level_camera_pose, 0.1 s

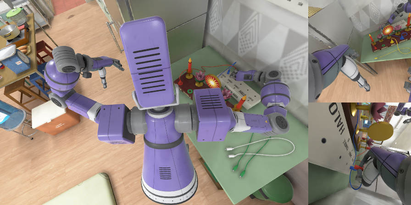R 404 820 658, -11 48 87, -99 -1 -12, 1, tips 18 35 106, 18 57 108, 7 45 63, -10 43 55. L -278 495 449, 0 100 0, -59 0 -81, 96, tips 15 12 123, 21 -106 124, 4 -106 125, -13 -107 122. Base. Camera 924, -14 85 50, 99 17 0
R601705415489548587401499488001t500500500i500500500m500500500r500500500 L431624362500600500441500419096t500500500i500500500m500500500r500500500 B500500500

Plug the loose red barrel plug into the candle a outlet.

R601708415489548587401499488000t502513493i504487492
